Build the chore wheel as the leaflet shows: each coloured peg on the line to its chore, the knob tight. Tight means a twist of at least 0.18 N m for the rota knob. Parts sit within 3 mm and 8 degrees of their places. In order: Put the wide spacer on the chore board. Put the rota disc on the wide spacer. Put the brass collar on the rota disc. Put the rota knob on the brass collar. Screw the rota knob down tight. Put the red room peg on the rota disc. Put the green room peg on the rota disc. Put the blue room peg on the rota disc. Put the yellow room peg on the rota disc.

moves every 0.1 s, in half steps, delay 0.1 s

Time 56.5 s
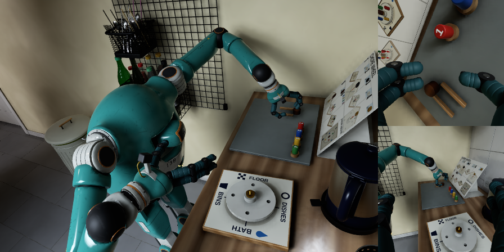C536 R483607370561508579579496439126t500425646i512574647m488574647e408666326 L589673495554584494416553496044t500531629i512470630m488470631e520605560

L552512578517514515500
L538516560513512510500
L525518541508508506500
L513510519505504503500
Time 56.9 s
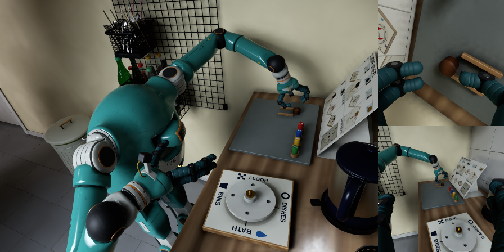C536 R483607370561508579579496439126t500425646i512574647m488574647e408666326 L599676511543590500411543512044t500531629i512470630m488470631e520606560

hold
L500500500
hold
hold
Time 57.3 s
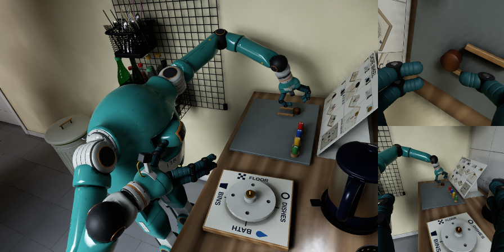C536 R483607370561508579579496439126t500425646i512574647m488574647e408666326 L601677514542591502410542515044t500531629i512470630m488470631e520607559

L500506500499500506500
L500512500500500513500
L503516499500500520500
L503516499500500524500
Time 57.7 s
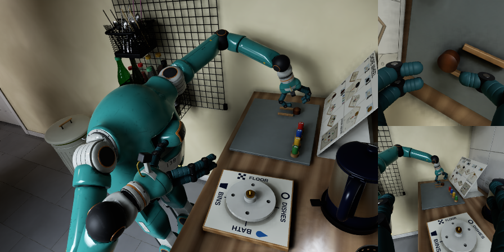C536 R483607370561508579579496439126t500425646i512574647m488574647e408666326 L601678514538593502408537515044t500531629i512470630m488470631e522607558

L503516499499498526500e529504467
L503514499499498526500
L503512499500500524500
L503508499500500520500
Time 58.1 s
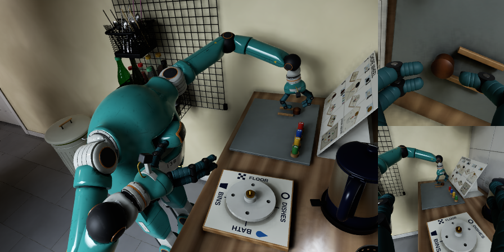C536 R483607370561508579579496439126t500425646i512574647m488574647e408666326 L601683514517599501402517514044t500531629i512470630m488470631e528609551

L502514501500500518500
L502514501499500517500
L500516500500500513500
L500520500500500509500
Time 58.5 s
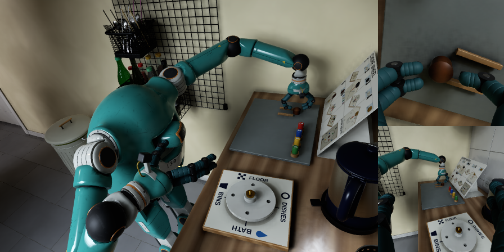C536 R483607370561508579579496439126t500425646i512574647m488574647e408666326 L601685514504600500401504514044t500531629i512470630m488470631e532612545

L500520500
L500518500
L500512500500500500500
hold
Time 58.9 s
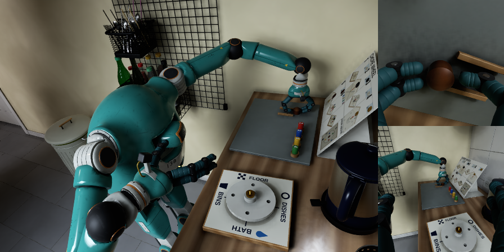C536 R483607370561508579579496439126t500425646i512574647m488574647e408666326 L601689514500600500401500514044t500531629i512470630m488470631e534614543

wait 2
Lt500493500i500505500m500505500
hold
Lm500505500
Li500504500m500505500
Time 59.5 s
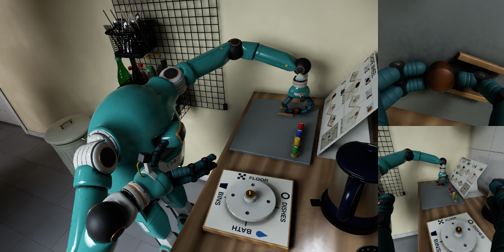C536 R483607370561508579579496439126t500425646i512574647m488574647e408666326 L601690514500600500401500514034t500525629i512474630m488474631e534615543

Lt500499500i500504500m500505500
Lt500498500i500504501m500505500
Lt500497500i500504501m500505500
Lt500502500i500505500m500499500
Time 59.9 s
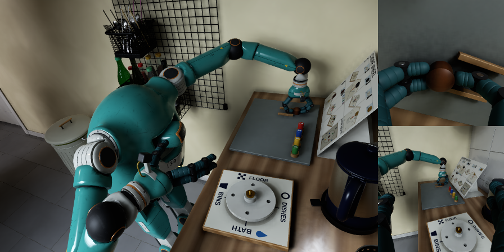C536 R483607370561508579579496439126t500425646i512574647m488574647e408666326 L601690514500600500401500514028t500524630i512478631m488479631e534615543

Li500502500m500499500
Lt500497499i500502499m500503499
Lt500493497i500502498m500506498
Lt500495498i500501499m500504499
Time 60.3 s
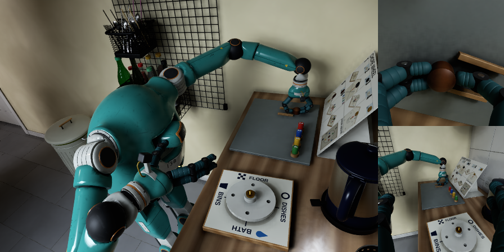C536 R483607370561508579579496439126t500425646i512574647m488574647e408666326 L601690514500600500401500514027t500524630i512481631m488479631e534615543

Li500502498
Lt500496498i500503498m500504498
L501492498500498500500m500505498
L501476498500496500500t500495499i500504499m500506498
